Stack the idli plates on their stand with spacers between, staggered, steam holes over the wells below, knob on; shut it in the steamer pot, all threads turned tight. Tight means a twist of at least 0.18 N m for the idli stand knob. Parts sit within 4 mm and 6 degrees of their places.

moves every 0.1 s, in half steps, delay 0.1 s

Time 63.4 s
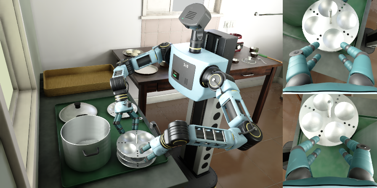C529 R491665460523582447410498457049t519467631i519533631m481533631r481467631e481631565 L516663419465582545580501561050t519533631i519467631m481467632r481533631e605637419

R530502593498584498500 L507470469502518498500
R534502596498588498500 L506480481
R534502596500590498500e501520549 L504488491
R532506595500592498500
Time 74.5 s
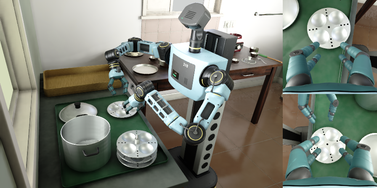C529 R473659537523581447408500461050t519467631i519533631m481533631r481467631e494617636 L492670513471582549586500551050t519533631i519467631m481467632r481533631e563656442

R481564582
R486548562 L500500500
R491528539
R496514520
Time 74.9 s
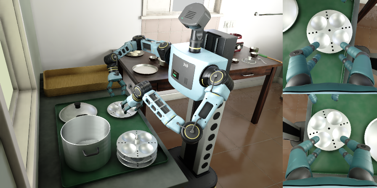C529 R470670551523581447408500461050t519467631i519533631m481533631r481467631e502615642 L490672515470582549586500552050t519533631i519467631m481467632r481533631e561656444

hold
hold
hold
hold
hold
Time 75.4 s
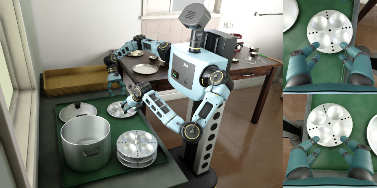C529 R469672554523582447408501461050t519467631i519533631m481533631r481467631e503615643 L490672515470582549586500552050t519533631i519467631m481467632r481533631e561656444

hold
R505498497 L503500497
R505498495
hold
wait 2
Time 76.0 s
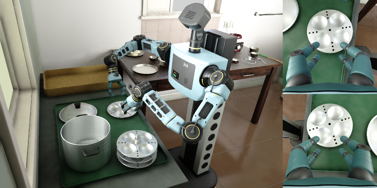C529 R469672554523582447408501461050t519467631i519533631m481533631r481467631e503615643 L490672515470582549586500552050t519533631i519467631m481467632r481533631e561656444

hold
R505516497 L502518500
R505536497500500502500 L502538502
R507550495 L502554502
R507554497 L500556502
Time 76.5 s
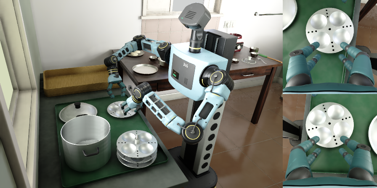C529 R469675553523582447408500461050t519467631i519533631m481533631r481467631e502615642 L490675515470582549586500551050t519533631i519467631m481467632r481533631e562657444

R508542494 L499544506
R506528491 L498530508
R507514487 L495514511
R507504485 L495504513
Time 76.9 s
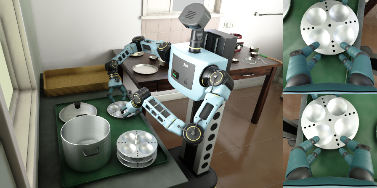C529 R470682552523582447408500461050t519467631i519533631m481533631r481467631e501617642 L489682516470582549586500551050t519533631i519467631m481467632r481533631e564659444

R507494487 L495494511e491504512
R506486491 L499486506
R507480487 L503478497
R509474477m500499500 L505474487
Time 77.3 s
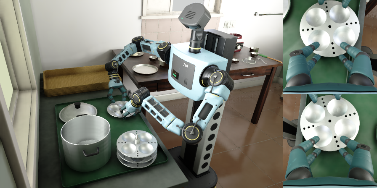C529 R471681551522582447408500461050t519467631i519533631m481534631r481467631e501618641 L488682517470582548585500552050t519533631i519467631m481466631r481533631e563659446

R514466456498496500500 L512466466502500500500m500501499
R519458433 L517458444502498500500
R525446407500494500500 L525448417502496500500m500502499
R529438388500494500500e439520435 L531438398502496500500m500502500
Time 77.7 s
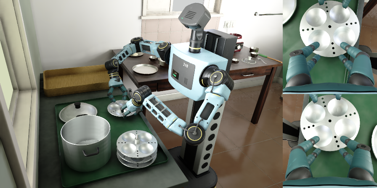C529 R472677545523582448408500460050t519467631i519533631m481534631r481467631e499618639 L490677511470582548585500553050t519533631i519467631m481466631r481533631e564658443

R533430374500494500500m500498500e432518421 L534430387502496500500e551470440
R534426368498492500500e429512408 L535428381500496500500e552466442
R534424366 L536426379500494500500e554464444
R534424366498492502500 L536426379e555460447
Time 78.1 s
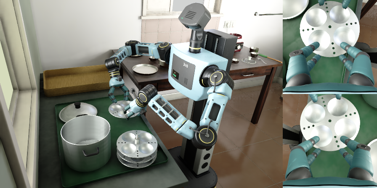C529 R476666527525582449410500457050t519467631i519533631m481534631r481467631e489621629 L495667493469582548583500555050t519533631i519467631m481467631r481533631e572653433

R535424364 L538426379500494502500m500501501e554458451
R535426364498492502500 L538426377
R535432362m500498500 L538432377500494500500
R538438361498492500500 L537440373502494500500
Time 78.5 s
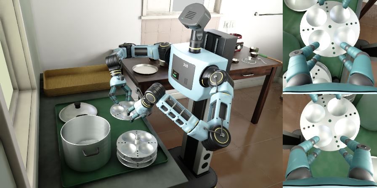C529 R479657509526583450411500454050t519467631i519533631m481534631r481467631e479621611 L500657476467582546582500558050t519533631i519467631m481467631r481533631e581647425

R538452357498492500500m500497500 L537454371502494500500m500502500
R539466355498492500500 L538468367500494500500
R540480351498492500500 L541480366500494500500
R540488351r500501500 L539490365500494500500
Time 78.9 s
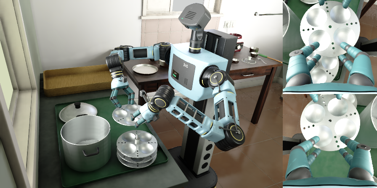C529 R485648485528583451413500450050t519467631i519533631m481533631r481467631e475619589 L506649453465582545579500561050t519533631i519467631m481467631r481533631e591640420

R538494357496494501500 L538494369500494500500
R536498367496494501500m500497501 L536498379500494502500
R531502390496494501500 L528502402
R525506415 L523508427
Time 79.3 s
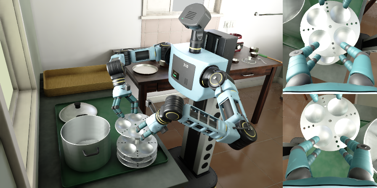C529 R490648463530583452415500448050t519467631i519533631m481534631r481467631e477617567 L512648432464582544577500564050t519533631i519467631m481467631r481534631e600635417

R518516447 L514518458500498500500
R512524472 L506524481
R509522488 L501520496r500499500
R507514495498498500500m500497500 L499512504
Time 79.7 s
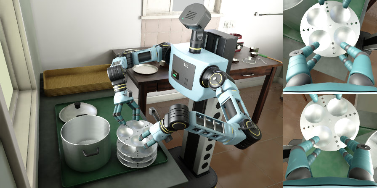C529 R491650455530583452415500447050t519467631i519533631m481533632r481467631e481617557 L514651424463582544576500565050t519533631i519467631m481467631r481534631e603634417

R507504497
Rm500496499 Lr500498500
Rr500502500
hold
L498500508r500498501
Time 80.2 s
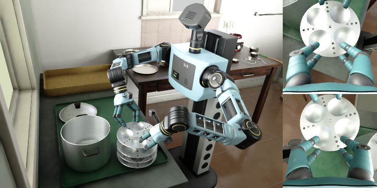C529 R492652455530583452415500447050t519467631i519533631m481533631r481467631e481618557 L514652423463582543576500565050t519533631i519467631m481467631r481533631e604634417

R504502499 L496504509
R502508500m500497500 L496508509
R502512500 L496512509r500498500
R504516501 L496516509
R504520499 L498520510e501514506
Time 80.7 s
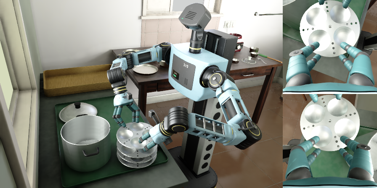C529 R491652455530583452415500447050t519467631i519533631m481533631r481467631e481618557 L514653424463582543576500565050t519533631i519467631m481467631r481533632e604634417

R504522499498496500500 L500522508500498502500e503514507
R504522499 L500522508e505512505
R504520499 L500520508
hold
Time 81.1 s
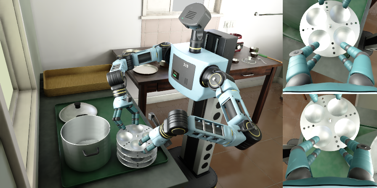C529 R491656455530583452416499446050t519467631i519533631m481533631r481467631e482620557 L514657424463582543576500565050t519533631i519467631m481467631r481533631e605636418

L498506508r500498499
R504502501 L499502504
R503500503 L502500502
R501500506 L504500501r500499500
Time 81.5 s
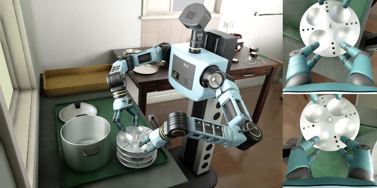C529 R491658455530582452416499446050t519467631i519533631m481533631r481467631e482621557 L514658424462582543575500566050t519533631i519467631m481467631r481533631e606636418

R498500508 L505498497
R495498511r500502500 L507498495
R493498513 L508498494
Rm500501500r500499500 L507498495m500499500r500501500
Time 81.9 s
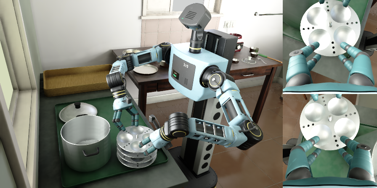C529 R490658455531582452416499445050t519467631i519533631m481531631r481468631e481621558 L514658423462582543576500566050t519533631i519467631m481468631r481532631e606636418

Rm500502500 L505498497m500499500
hold
Rm500502500
hold
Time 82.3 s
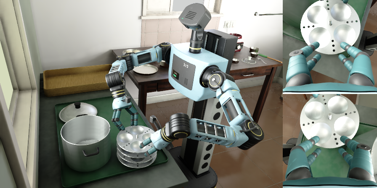C529 R490658456531582452416499445050t519467631i519533631m481532631r481467631e481621559 L515658422462582543576500566050t519533631i519467631m481467631r481533631e607635418

hold
hold
R501498504
R501498506 L501498506
R500498508
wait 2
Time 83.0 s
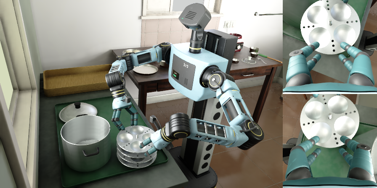C529 R490658457531582452416499445050t519467631i519533631m481533631r481467631e481621559 L515658422462582543576500566050t519533631i519467631m481467631r481533631e607635418

hold
hold
R496492518493502496500 L501488504500488498500t500507500i500493500m500493500r500507500
R492486535487506493500 L501474504498476498500
R485476558478512487500 L503454505497456495500
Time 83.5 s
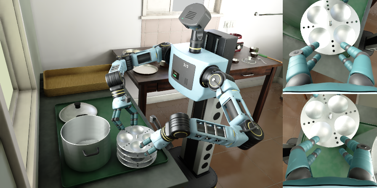C529 R490658457531582452416499445050t519467631i519533631m481533631r481467631e480622560 L515658423462582543575500566052t519534631i519466631m481466631r481534631e607635418

R481470574475514484500 L505436507495442493500m500497500
R481472574475514484500 L504428509496428491500
R486476562478512487500e489520592 L504426511496420491500
R491484541486508491500e495510558 L505434513498414491500
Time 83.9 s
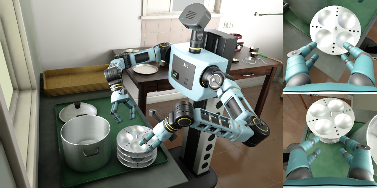C529 R487654465533574442413499450050t519467631i519533631m481533631r481467631e477625575 L515652423456584532558499581063t519540631i519460631m481461631r481539631e611630417

L506444518498412491500
L509458523500412490500
L510468527502412490500
L509478531505412489500
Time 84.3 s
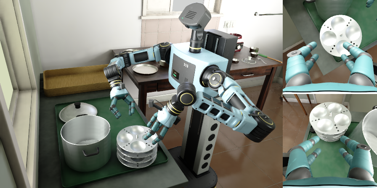C529 R486652471533568434411500454050t519467631i519533631m481533631r481467631e476627582 L516641424452587506511499599064t519540631i519460631m481461631r481539631e612624416

L511484533504412491500
L511490535505412489500e422512493
L511494535505410489500e422496493
L511496535505410489500e422478493
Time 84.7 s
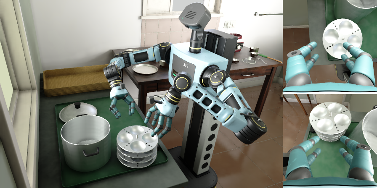C529 R486652471533568434411500454050t519467631i519533631m481533631r481467631e476627582 L518639428459590487465498593064t519540631i519460631m481461631r481539631e604626415

L511498535505410489500e426466493
L512498536506412491500e431462497
L512498536508412494500e446448496
L513498534511412496500e453440500
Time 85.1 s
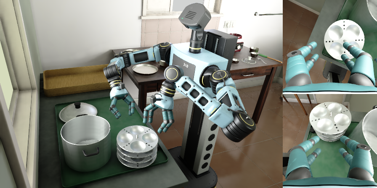C529 R486652471533568435411500454050t519467631i519533631m481533631r481467631e476627582 L519638433474593473425499566064t519540631i519460631m481461631r481539631e592622414

L513498534513412497500e461432499
Re500502498 L513498532513412499500e467434503
L511496531513412499500e470440506
L511498531513412499500e472446508
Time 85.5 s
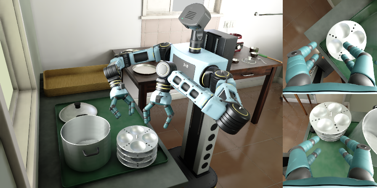C529 R486652471533568434411500454050t519467631i519533631m481533631r481467631e476627582 L521638438490595470403498525064t519540631i519460631m481461631r481539631e586612414

L511498531513412499500e474456508
L513498532512412501500e484452509
L513498532512412503500e492450508
L513498532511412505500e502444509
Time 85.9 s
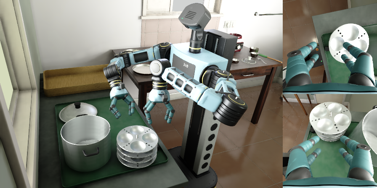C529 R486652471533568434411500454050t519467631i519533631m481533631r481467631e476627582 L523638443504597475402498478064t519540631i519460631m481461631r481539631e582604415

L513498532511412507500e510444508
L513498532510410508500e513456507
L513498532508410510500
L513502532508412510500
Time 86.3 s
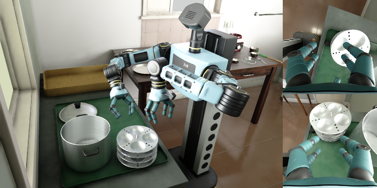C529 R486652471533568434411500454050t519467631i519533631m481533631r481467631e476627582 L525638448511598484424498436064t519540631i519460631m481461631r481539631e583596416

L514510530508412510500
L512522527508412510500
L513536525506412512500
L512556521506412512500
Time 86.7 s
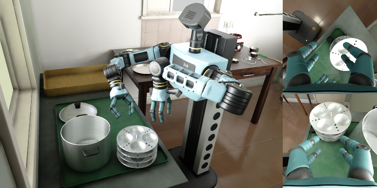C529 R486652471533568434411500454050t519467631i519533631m481533631r481467631e476627582 L527640453511599493462498407064t519540631i519460631m481461631r481539631e585595416

L509578516504412511500
L508604512502414511500
L505622507499418512500
L503628505499426512500
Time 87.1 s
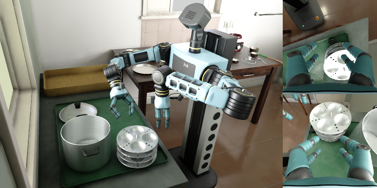C529 R486652471533568434411500454050t519467631i519533631m481533631r481467631e476627582 L528651455507600499509499400064t519540631i519460631m481461631r481539631e589600415

L503622503500434510500
L503602503498446508500
L503578503499458506500
L502548502499474504500
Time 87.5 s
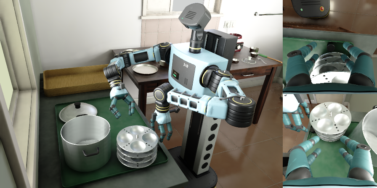C529 R486652471533568434411500454050t519467631i519533631m481533631r481467631e476627582 L529670456502600500545500411064t519540631i519460631m481461631r481539631e591606414

L502524502499486504500
hold
hold
hold
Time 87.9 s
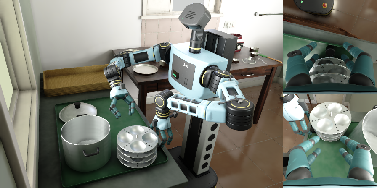C529 R486652471533568434411500454050t519467631i519533631m481533631r481467631e476627582 L529676456500600500555500417064t519540631i519460631m481461631r481539631e591609413

hold
L502510498500508500500t500488501i500511500m500512500r500488501
L503520495500516500500
L504530493500520498500t500488500i500512500m500512500r500488500
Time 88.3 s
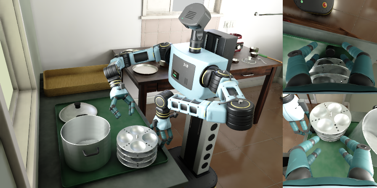C529 R486652471533568434411500454050t519467631i519533631m481533631r481467631e476627582 L529676456500600500555500416060t519538631i519462631m481462631r481538631e591609413

L503532495500520498500t500488500i500512500m500513500r500487500
L503534497500514500500t500494500i500511500m500506500r500494500
L502534500t500494500i500506500m500506500r500494500
L502524500t500498499i500502499m500503499r500498499
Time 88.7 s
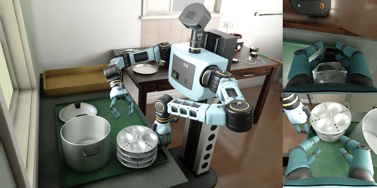C529 R486652471533568434411500454050t519467631i519533631m481533631r481467631e476627582 L529682455500600500545500411028t519522632i519478632m481477631r481523632e591611413

Lt500495498i500505498m500508498r500492498
Lt500493497i500510496m500512496r500488496
Lt500493498i500511497m500513496r500487496
Li500509497m500513495r500487495
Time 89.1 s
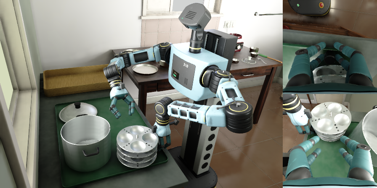C529 R486652471533568434411500454050t519467631i519533631m481533631r481467631e476627582 L529684455500600500545500411018t519517630i519482630m481479631r481521631e591612413

Li500504499m500512496r500488496
Lt500506502i500492503m500502500r500498500
Lm500502501r500498501
L500494502
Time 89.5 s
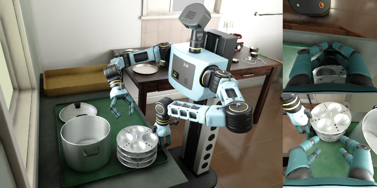C529 R486652471533568434411500454050t519467631i519533631m481533631r481467631e476627582 L529684455500600500545500411013t519516630i519486629m481479631r481521631e591612413

L500486502t500502501m500504500r500496500
L500470502
L502450502m500505499r500495499
L500424502e506470501
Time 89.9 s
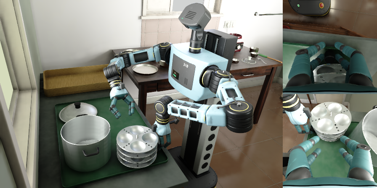C529 R486652471533568434411500454050t519467631i519533631m481533631r481467631e476627582 L529682455500600500545500411022t519519631i519481631m481478632r481521632e591611413

L500398500498498500500m500506499
L500378502r500494498
L498364502m500507498
L489360495500496498500r500494498
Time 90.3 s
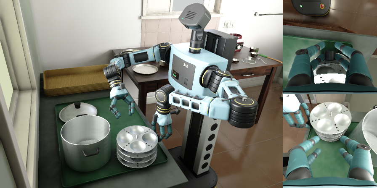C529 R486652471533568434411500454050t519467631i519533631m481533631r481467631e476627582 L529667454500600500546500411022t519519631i519481631m481479632r481521632e593606413

L473366486500494498500r500494498
L443396469500490498500m500507498r500493498
L414432454500486500500
L400474445500484500500m500507497r500492498e431480513
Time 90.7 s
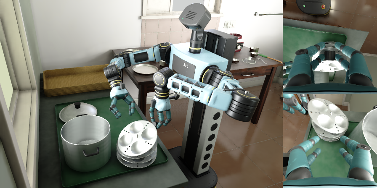C529 R486652471533568434411500454050t519467631i519533631m481533631r481467631e476627582 L524648452501600500549500413022t519519631i519481631m481479632r481521632e591600414

L398502444500484502500m500508497
L416520452500486502500
L438526466498488502500
L464520479r500491497
